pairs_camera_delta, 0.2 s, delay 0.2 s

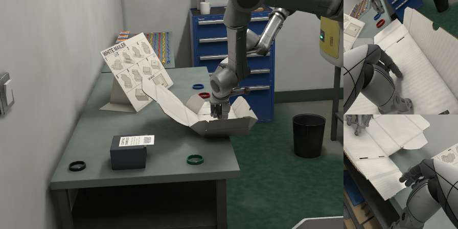R 254 -130 2102, -6 97 23, -85 8 -53, 96, tips 10 -5 134, 25 108 135, 7 108 135, -11 108 131. L 195 39 1794, 6 93 35, 10 34 -93, 31, tips 13 -18 134, 16 -83 135, 7 -47 81, -11 -44 71. Base. Camera 1580, -6 -93 -35

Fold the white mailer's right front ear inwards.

R: position x=+71 y=+39 z=+45 rotation rx=-2.3 ry=+2.4 rz=+10.5 grip=-1 thumb thumb_x=+0 thumb_y=-1 thumb_z=+0 middle middle_x=+0 middle_y=+1 middle_z=+0 ring ring_x=+0 ring_y=+0 ring_z=+0 | L: position x=+0 y=+5 z=+2 rotation rx=-0.7 ry=+0.0 rz=-0.1 grip=+7 thumb thumb_x=+0 thumb_y=+1 thumb_z=+0 index index_x=-1 index_y=-11 index_z=+1 middle middle_x=+0 middle_y=+1 middle_z=+0 ring ring_x=+0 ring_y=+0 ring_z=+0 | base forward=+0 left=+0 turn_left=+0.0
